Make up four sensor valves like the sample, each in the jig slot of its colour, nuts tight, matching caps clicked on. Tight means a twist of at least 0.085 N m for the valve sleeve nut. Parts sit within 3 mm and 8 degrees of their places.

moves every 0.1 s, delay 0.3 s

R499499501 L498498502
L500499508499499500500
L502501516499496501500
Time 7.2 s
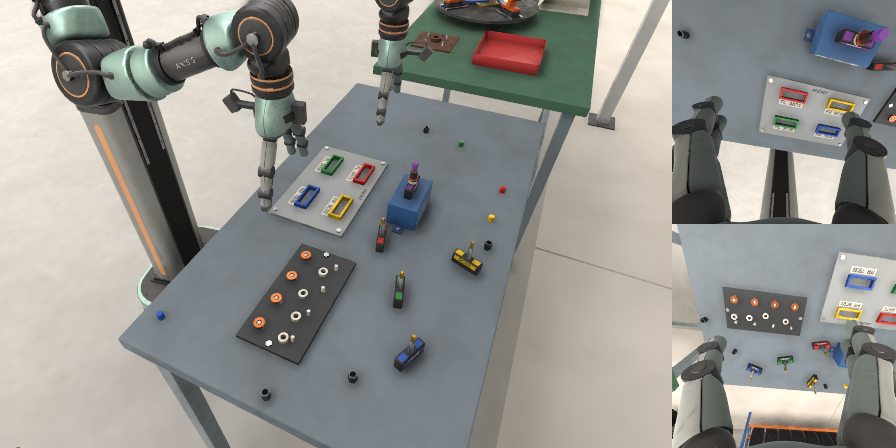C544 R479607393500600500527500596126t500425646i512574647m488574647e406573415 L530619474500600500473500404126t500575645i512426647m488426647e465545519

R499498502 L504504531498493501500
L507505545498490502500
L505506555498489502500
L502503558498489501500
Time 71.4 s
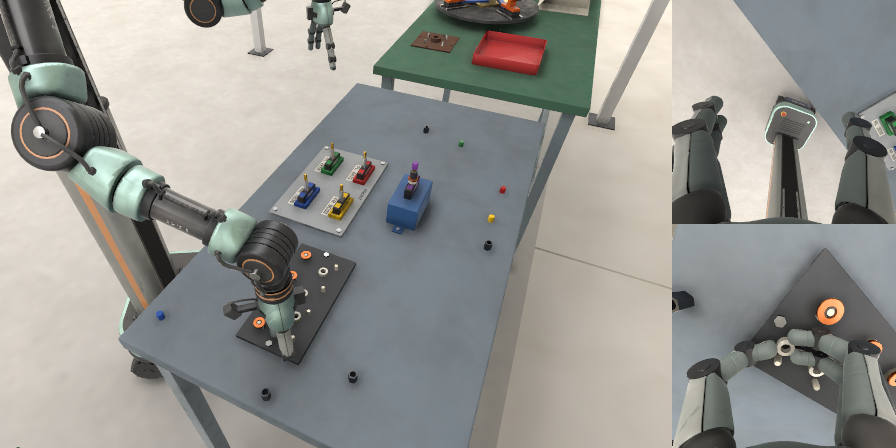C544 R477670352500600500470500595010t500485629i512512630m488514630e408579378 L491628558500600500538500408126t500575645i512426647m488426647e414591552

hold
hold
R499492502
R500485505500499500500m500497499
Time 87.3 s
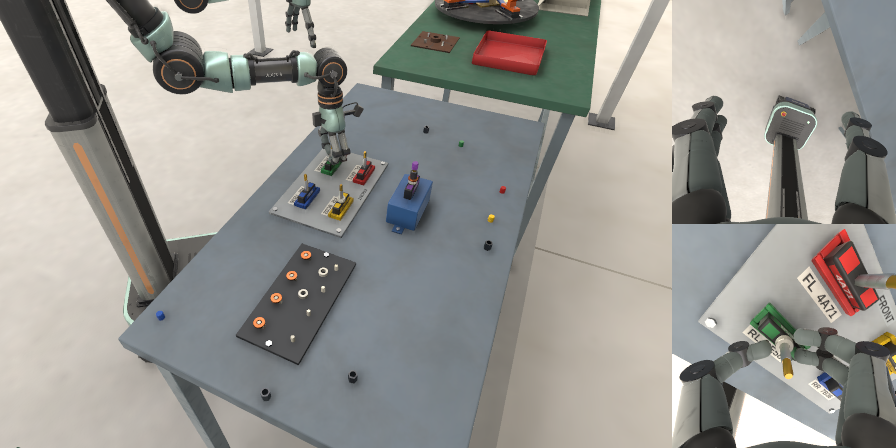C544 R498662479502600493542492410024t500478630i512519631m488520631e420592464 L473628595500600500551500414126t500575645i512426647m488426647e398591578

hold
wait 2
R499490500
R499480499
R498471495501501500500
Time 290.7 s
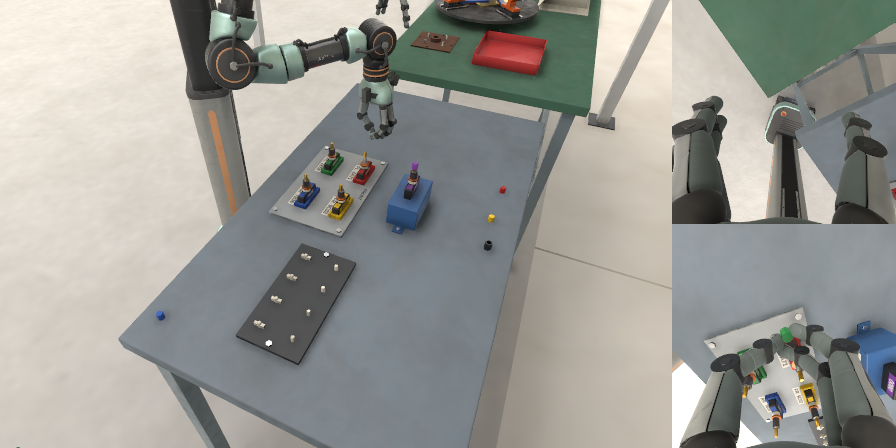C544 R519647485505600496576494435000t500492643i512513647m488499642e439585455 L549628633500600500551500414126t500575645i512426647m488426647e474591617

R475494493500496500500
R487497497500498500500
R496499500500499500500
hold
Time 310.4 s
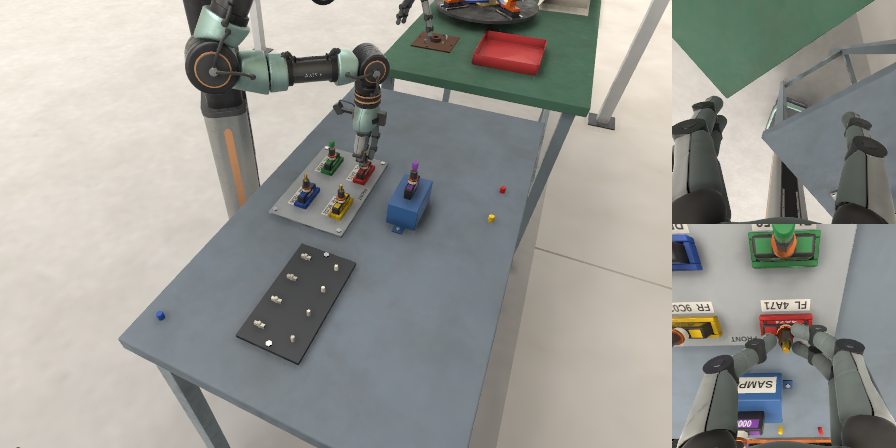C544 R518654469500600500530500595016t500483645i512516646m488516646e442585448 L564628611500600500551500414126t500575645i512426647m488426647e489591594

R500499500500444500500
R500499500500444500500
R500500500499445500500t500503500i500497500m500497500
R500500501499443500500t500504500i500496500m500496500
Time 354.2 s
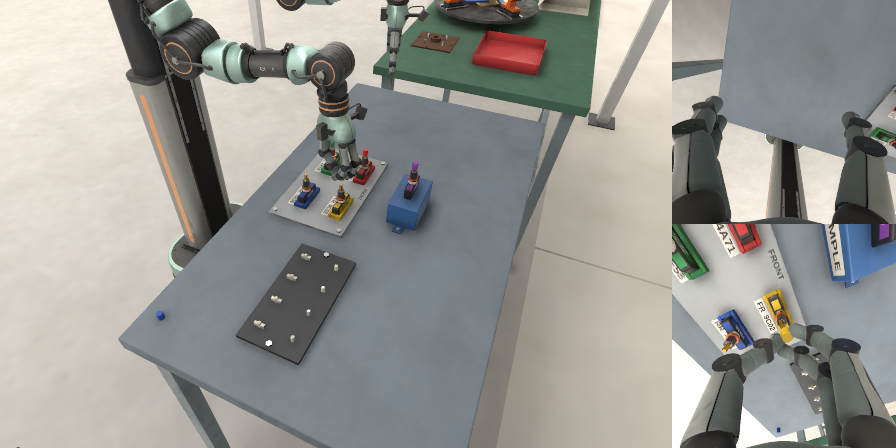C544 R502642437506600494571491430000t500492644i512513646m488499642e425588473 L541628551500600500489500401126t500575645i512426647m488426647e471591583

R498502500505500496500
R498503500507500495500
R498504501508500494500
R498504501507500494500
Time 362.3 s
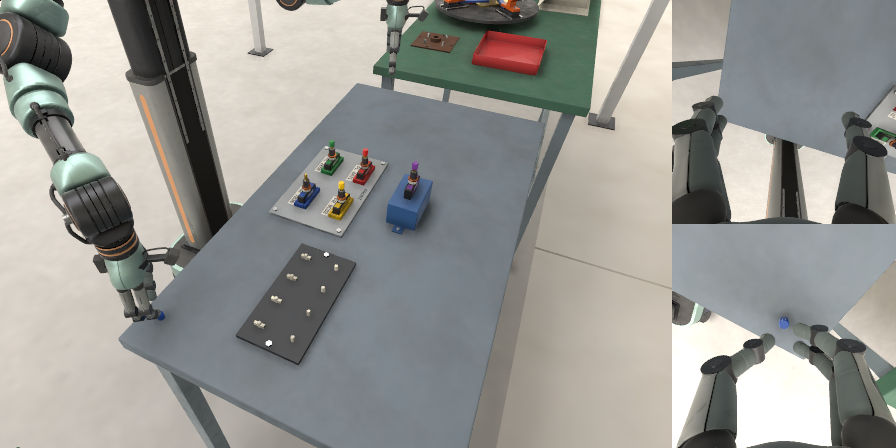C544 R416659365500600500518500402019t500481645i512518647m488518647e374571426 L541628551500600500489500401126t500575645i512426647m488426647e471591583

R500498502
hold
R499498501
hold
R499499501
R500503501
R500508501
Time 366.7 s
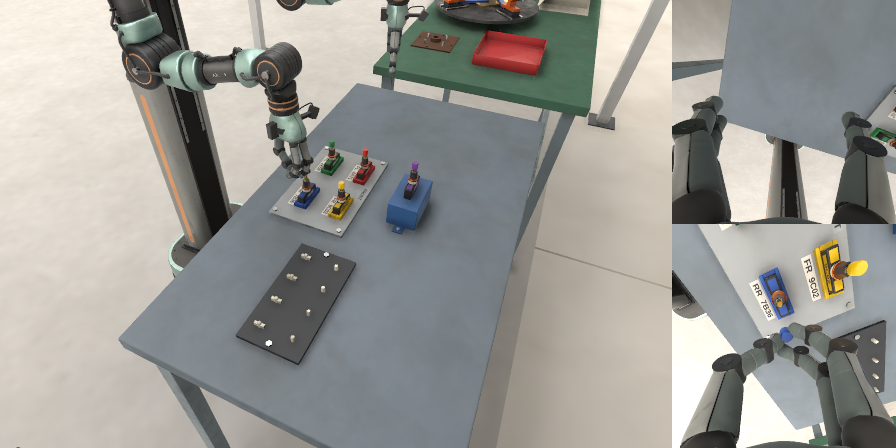C544 R479643444505600495570492429000t500492645i512513648m488499642e406596482 L541628551500600500489500401126t500575645i512426647m488426647e471591583

R499499499
hold
hold
hold
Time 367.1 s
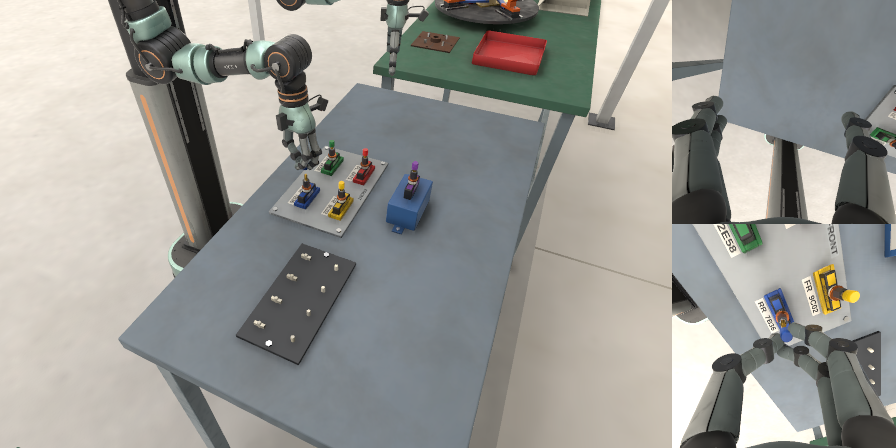C544 R481642447505600495570492429000t500492645i512513648m488499642e407596483 L541628551500600500489500401126t500575645i512426647m488426647e471591583

hold
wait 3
R498500500499500500500
hold
R499499500
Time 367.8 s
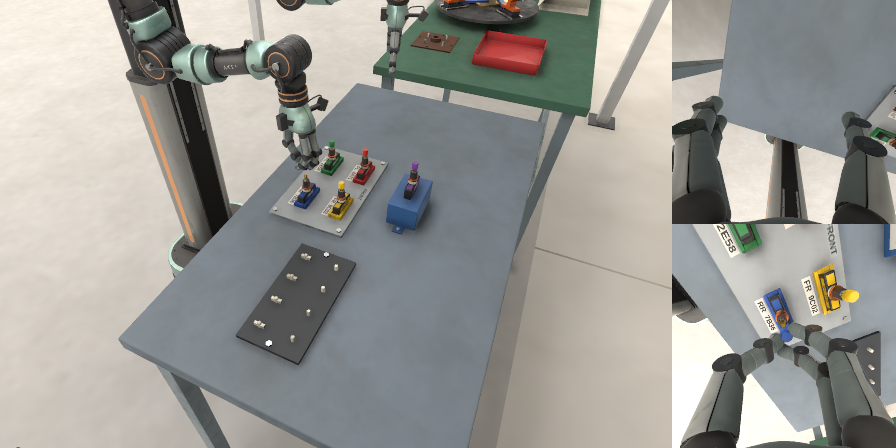C544 R481642447505600495570492429000t500492645i512513648m488499642e407596483 L541628551500600500489500401126t500575645i512426647m488426647e471591583

hold
hold
hold
R499501501501500498500
R499502501501500496500t500515493i500475487
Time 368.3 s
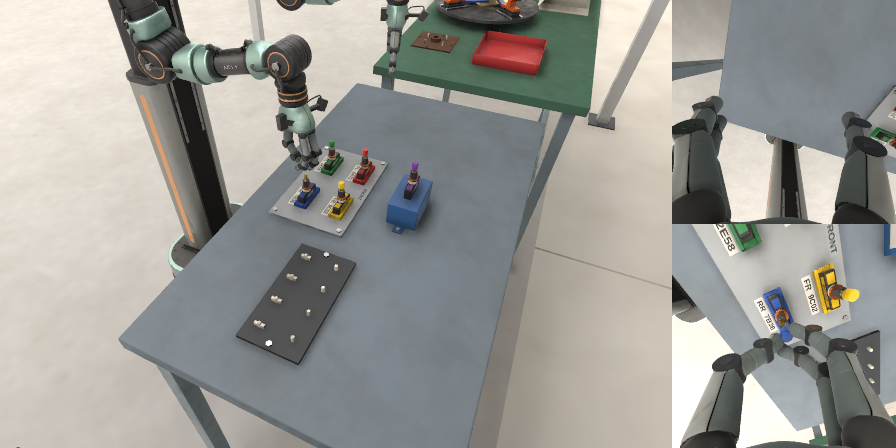C544 R481642447505600494570492429000t500492645i512513648m488499642e407596483 L541628551500600500489500401126t500575645i512426647m488426647e471591583

R498503501501500496500
R498504501501500496500
R499505501501500496500
R499505501500500497500
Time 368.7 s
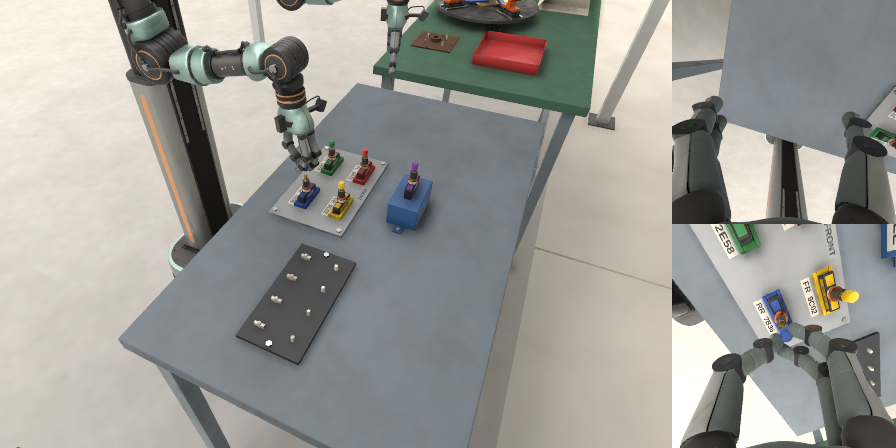C544 R481643447509599495570490429000t500491645i512512648m488498642e404597483 L541628551500600500489500401126t500575645i512426647m488426647e471591583

R499505501500500498500
R499504501
R499504500
R499505500
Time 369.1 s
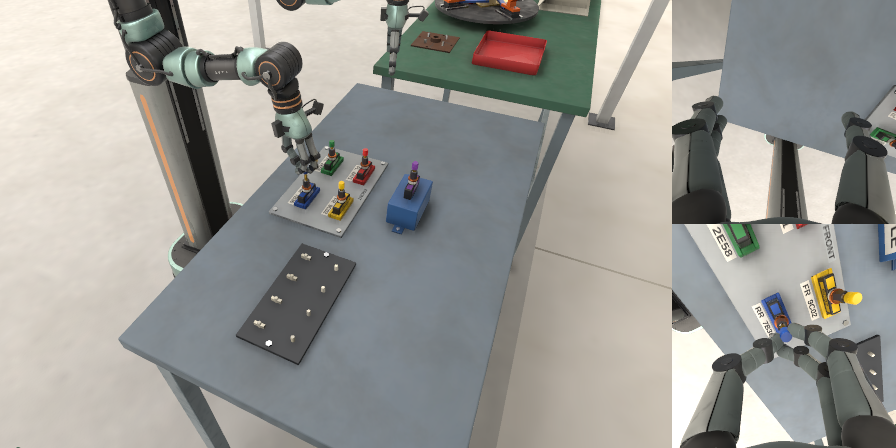C544 R481646447513599496570488429000t500491645i512512647m488498642e402597483 L541628551500600500489500401126t500575645i512426647m488426647e471591583

R499505500
R499504500
R499504500
R499505501
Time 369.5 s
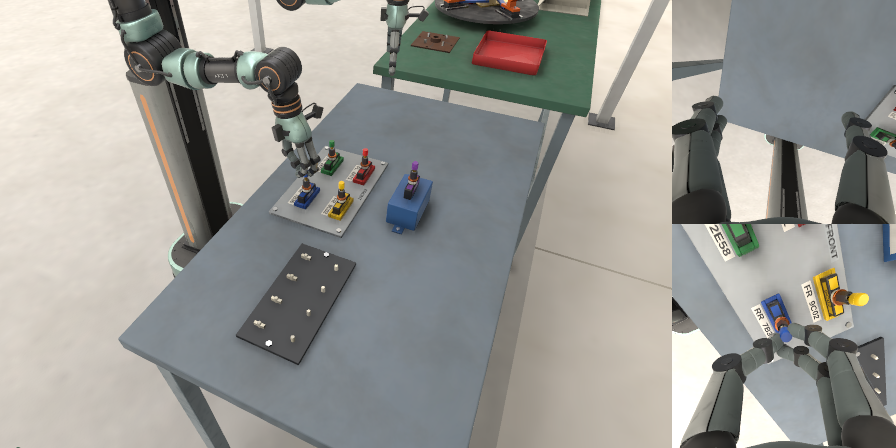C544 R481648447514599496569488429000t500491645i512512647m488498642e401597483 L541628551500600500489500401126t500575645i512426647m488426647e471591583

R498506501
R498507500
R499506500
R500499500500500500500
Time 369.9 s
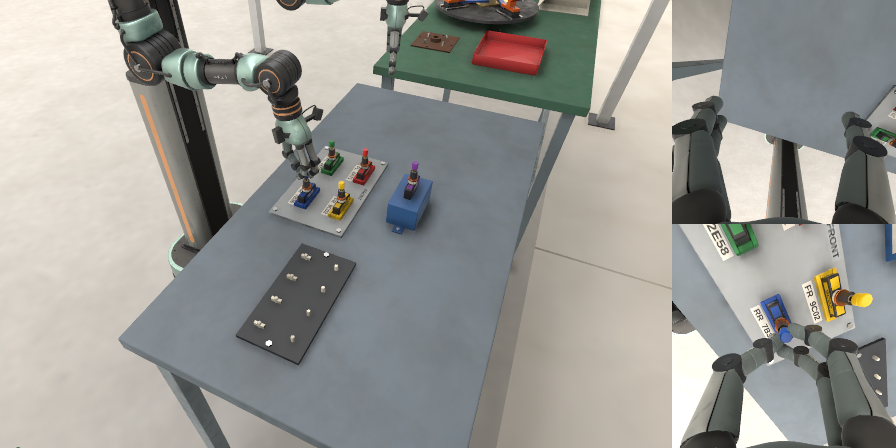C544 R481649447514599496569487429000t500491645i512512647m488498642e401597483 L541628551500600500489500401126t500575645i512426647m488426647e471591583

R499499500
hold
hold
R498500501
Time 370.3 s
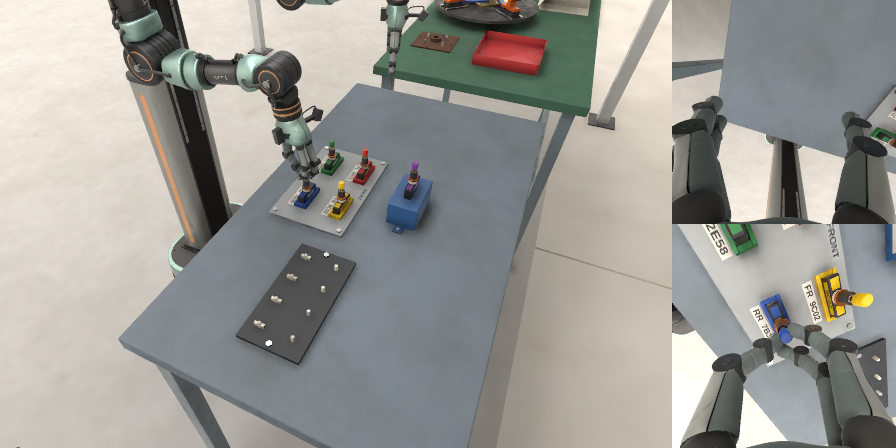C544 R482649447515599496569487429000t500491645i512512647m488498642e401597483 L541628551500600500489500401126t500575645i512426647m488426647e471591583

hold
hold
R499500500500500501500
R499499501t500513494i500480491m500496498
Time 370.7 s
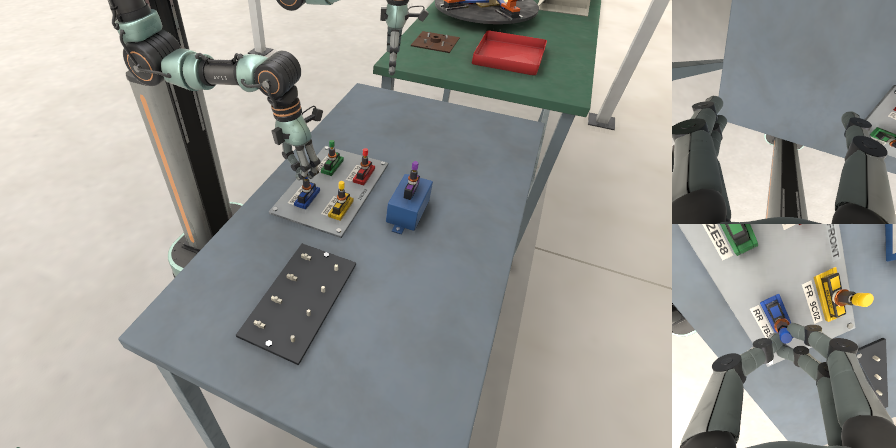C544 R481649447515599496569487429000t500491645i512512647m488498642e401597483 L541628551500600500489500401126t500575645i512426647m488426647e471591583

Rt500505498i500492497m500499499
R498499500t500499500i500501500m500501500
Rt500498500i500502500m500502500
Rt500497500i500502500m500503500
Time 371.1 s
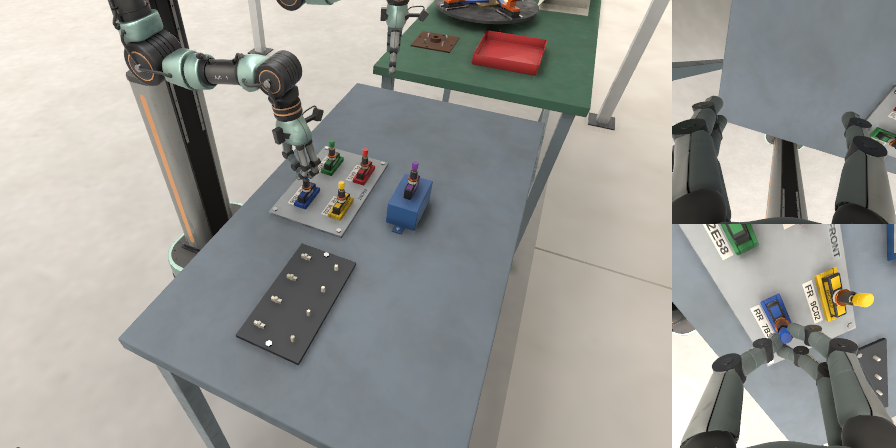C544 R481649447514599496569487429000t500490645i512512647m488498642e401597483 L541628551500600500489500401126t500575645i512426647m488426647e471591583

Rt500496499i500503499m500504500
Rt500492500i500506499m500512502
Rt500494500i500505499m500513503
Ri500503500m500512504
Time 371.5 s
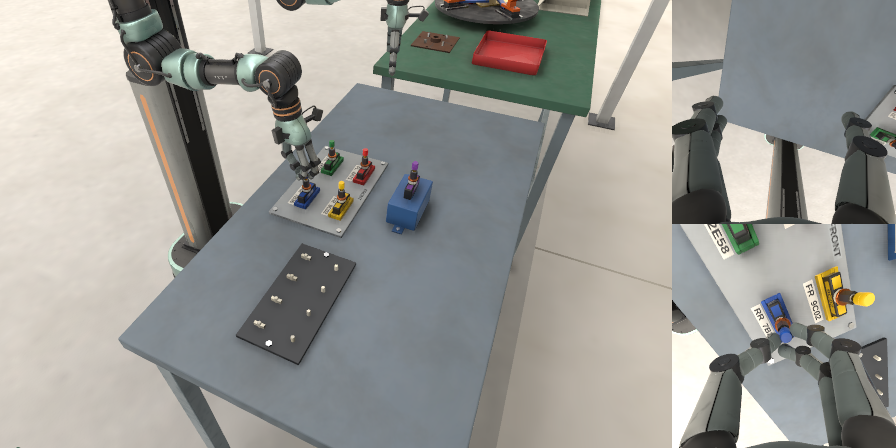C544 R481649447514599496569487429004t500487645i512515647m488501642e401597483 L541628551500600500489500401126t500575645i512426647m488426647e471591583

Ri500499500
Rm500504501
hold
R500498501t500497500i500502500m500505500
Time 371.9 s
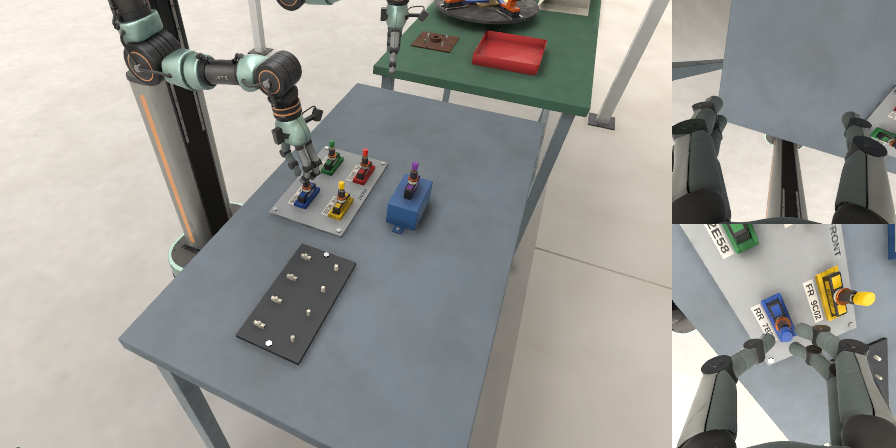C544 R481649447514599496569487429019t500481645i512519647m488515646e401597483 L541628551500600500489500401126t500575645i512426647m488426647e471591583

hold
R499497500t500497500i500503500m500504500
R499494500t500490500i500511500m500511500
R499489499t500482500i500518500m500518500
R500485498t500480500i500520500m500521500
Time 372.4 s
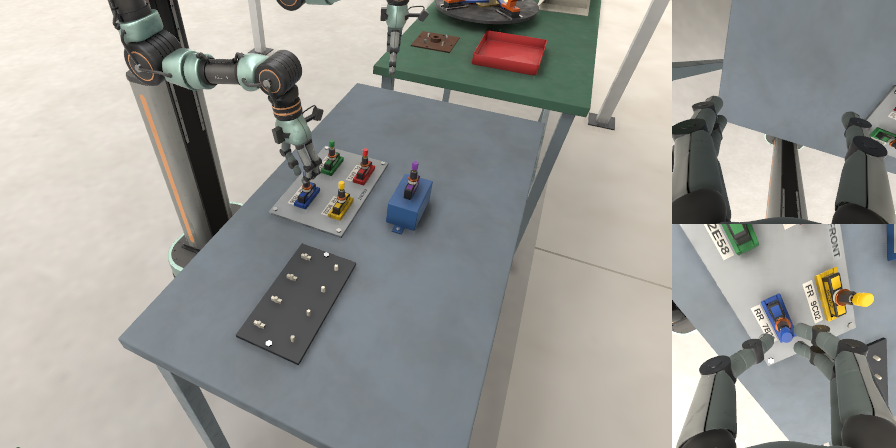C544 R481649447514599496569487429023t500479645i512520647m488519646e401597483 L541628551500600500489500401126t500575645i512426647m488426647e471591583

R501482497501500501500
R503480493501500503500i500508500m500508500
R505479488501500505500t500497500
R507479485502500505500
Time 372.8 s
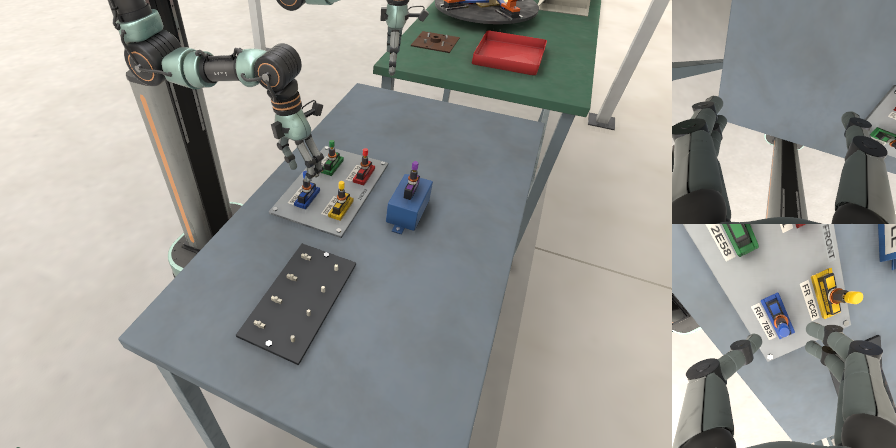C544 R481644446514599496569487429060t500461645i512538647m488538647e402597482 L541628551500600500489500401126t500575645i512426647m488426647e471591583

R507480484502499505500
R506483486501499505500
R506484487501500505500
R504487490501500504500
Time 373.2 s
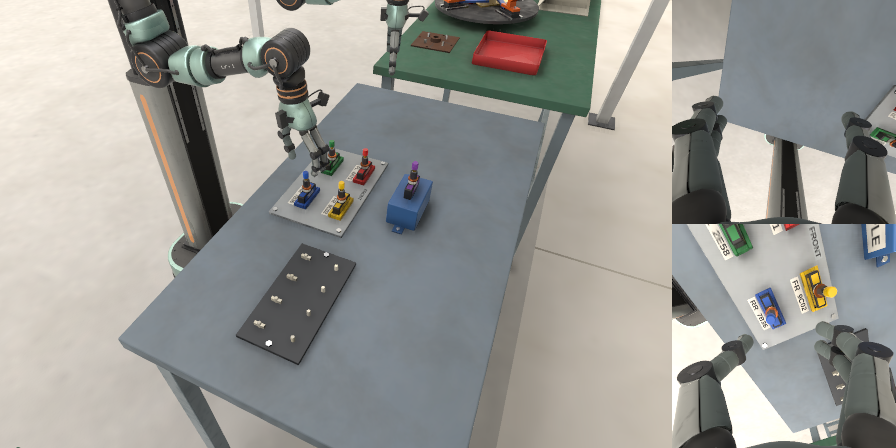C544 R484635441507600498570494429069t500456645i512543647m488543647e410594474 L541628551500600500489500401126t500575645i512426647m488426647e471591583

R503489493501500503500
R502493495
R500496497
R499497498
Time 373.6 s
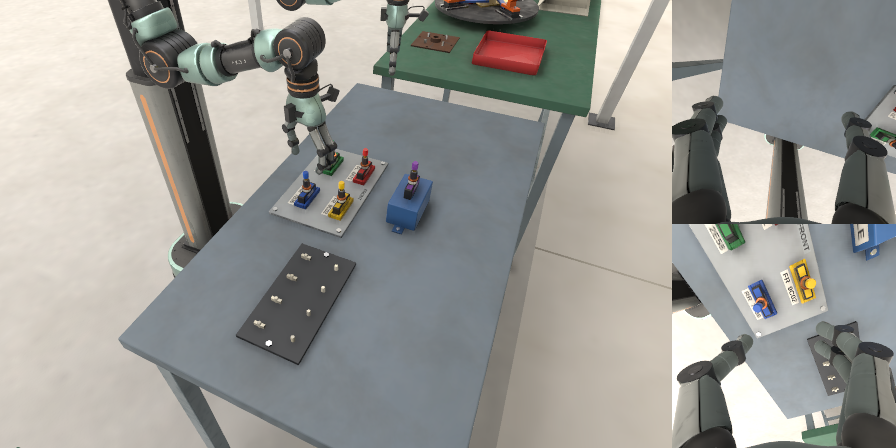C544 R486630436501600500571499429070t500456645i512543647m488543647e416592469 L541628551500600500489500401126t500575645i512426647m488426647e471591583

R499498500500500500500
hold
hold
hold
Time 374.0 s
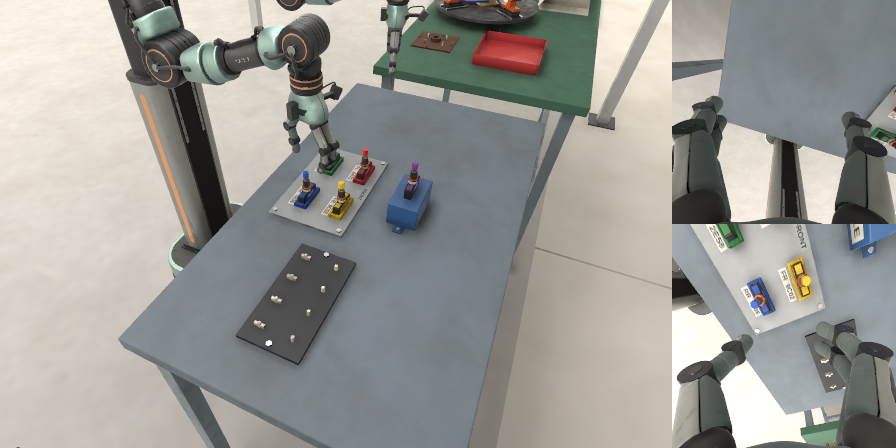C544 R487628434499600500571500429070t500456645i512543647m488543647e418591467 L541628551500600500489500401126t500575645i512426647m488426647e471591583

hold
R499499500
hold
hold
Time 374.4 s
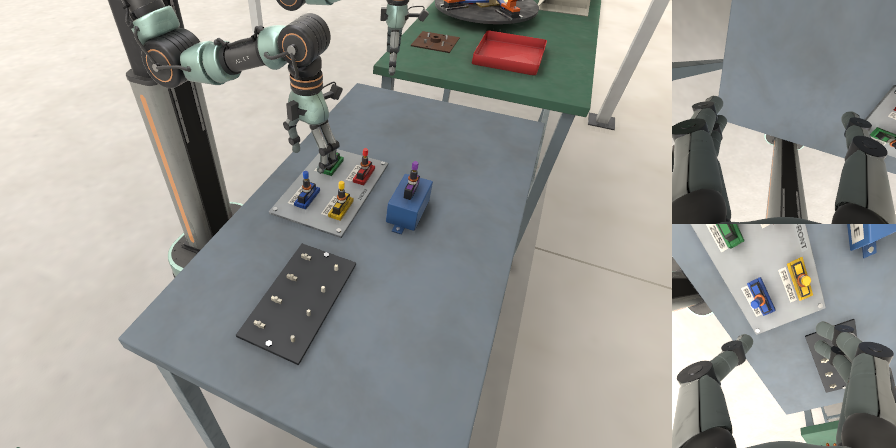C544 R487628435499600500571501429070t500456645i512543647m488543647e418591467 L541628551500600500489500401126t500575645i512426647m488426647e471591583

hold
hold
hold
hold
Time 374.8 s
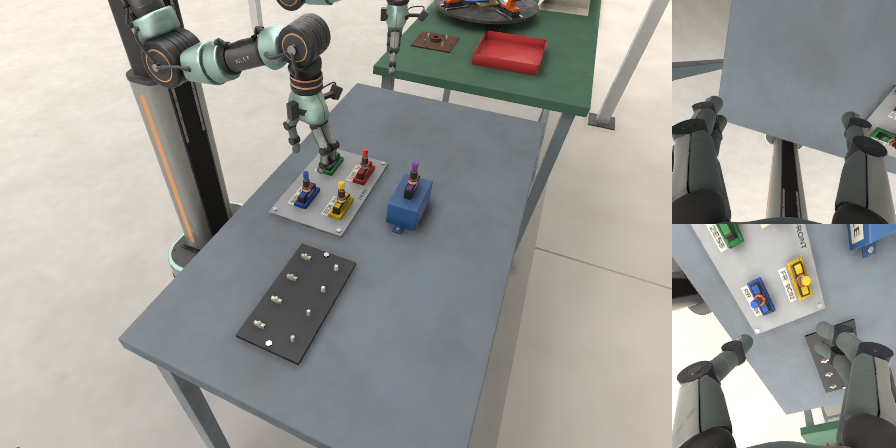C544 R487628435499600500571501429070t500456645i512543647m488543647e418591467 L541628551500600500489500401126t500575645i512426647m488426647e471591583

done
